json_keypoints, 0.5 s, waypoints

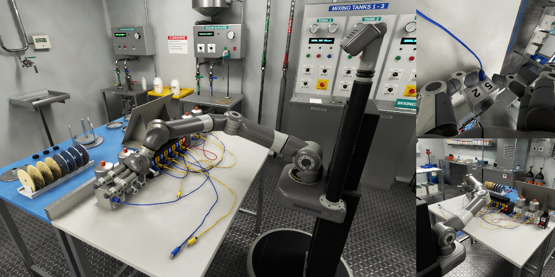R 685 538 84, 25 59 -77, -2 80 60, 25, tips 0 -26 157, 30 121 161, 0 23 160, -30 124 158. Base. Camera 46 1048 668, 41 -81 -42, -89 -45 -2
{"arm": {"points": [654.9, 467.5, 176.6, 685.7, 520.2, 70.9, 684.7, 555.9, 97.9], "thumb": [0.0, -25.5, 157.5], "index": [30.3, 120.7, 160.6], "middle": [0.0, 22.6, 160.2], "ring": [-30.3, 123.9, 157.7]}, "base": [0.0, 0.0, 0.000]}

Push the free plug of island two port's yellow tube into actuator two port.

{"arm": {"points": [642.6, 437.5, 221.7, 666.6, 494.4, 116.4, 650.5, 528.2, 140.4], "thumb": [0.0, -24.4, 157.4], "index": [30.3, 123.0, 158.1], "middle": [0.0, 22.8, 159.5], "ring": [-30.3, 124.3, 157.6]}, "base": [-0.1, 0.0, 0.001]}
